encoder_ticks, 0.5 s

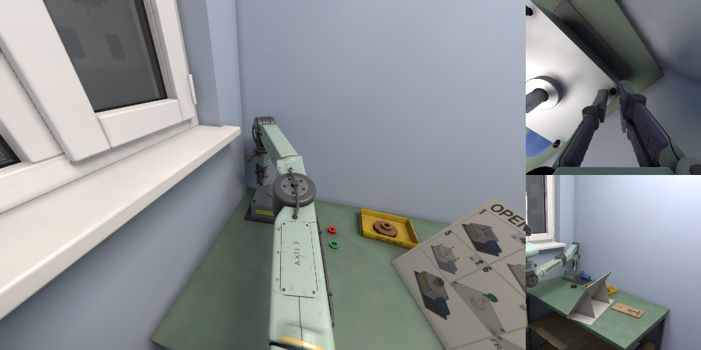R joints -4 102 -89 29 -83 99 -107, 890 233 101, 1 3 -100, 63 77 3, 16. Torso joints 604. Base. Camera 242 27 537, 82 26 -51, 30 -95 0
2003,3207,1031,2376,1099,3179,831,16,604,0,0,2048

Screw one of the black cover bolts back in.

1979,3205,1033,2343,1084,3181,153,7,604,0,0,2048
